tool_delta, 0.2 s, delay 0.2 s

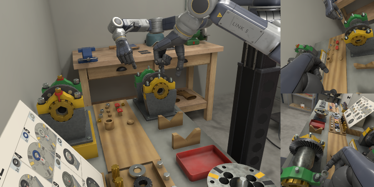R -46 302 1077, 35 94 1, 3 0 -100, 7, tips 16 31 124, 16 60 125, 7 45 62, -10 42 56, -22 42 51. L 87 216 689, 0 100 0, 73 0 -69, 27, tips 15 -17 124, 15 -76 125, 6 -43 74, -10 -40 66, -22 -39 60. Base. Camera 505, -2 39 92, 100 5 0

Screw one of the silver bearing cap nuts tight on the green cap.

R511501519507501481493t501510497i501489496m500500500r500500501l501500500 L500500500500500500499t500500500m500500500r501500500l500500500 B500500500
